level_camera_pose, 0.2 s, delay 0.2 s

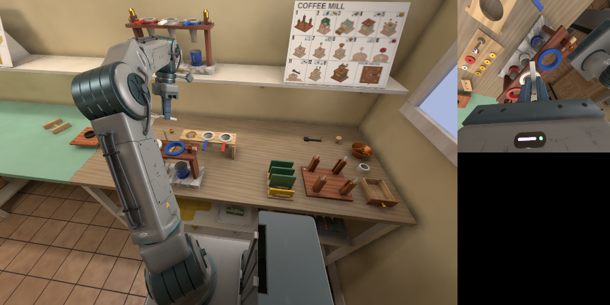R -241 374 561, -14 92 -35, 62 -19 -76, 10. Base. Head -83 46. Camera 1533, 0 72 70, 100 0 0
R440594390486592465562481424010 B500500500 E500500

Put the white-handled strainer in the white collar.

R438593388485592464583492445010
